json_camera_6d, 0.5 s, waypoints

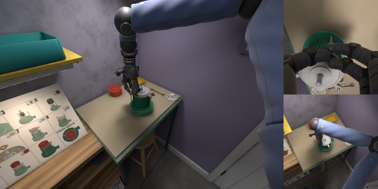R -58 -16 650, 1 80 59, -56 -49 67, 0, tips 0 -12 159, 15 12 161, -15 4 158. Base. Head -8 36. Camera 536, 0 -80 -60
{"arm": {"position": [-0.058, -0.016, 0.650], "rotation": [-0.829, 0.336, -0.448, -0.560, -0.490, 0.668], "gripper": 0.000, "thumb": [0.000, -0.012, 0.159], "index": [0.015, 0.012, 0.161], "middle": [-0.015, 0.004, 0.158]}, "base": [0.000, 0.000, 0.000], "head": [-0.147, 0.633]}

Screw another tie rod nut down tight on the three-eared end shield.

{"arm": {"position": [-0.057, -0.014, 0.646], "rotation": [-0.333, 0.562, -0.757, -0.943, -0.193, 0.271], "gripper": 0.011, "thumb": [0.000, -0.018, 0.159], "index": [0.015, 0.020, 0.160], "middle": [-0.015, 0.014, 0.158]}, "base": [0.000, 0.000, 0.000], "head": [-0.145, 0.632]}
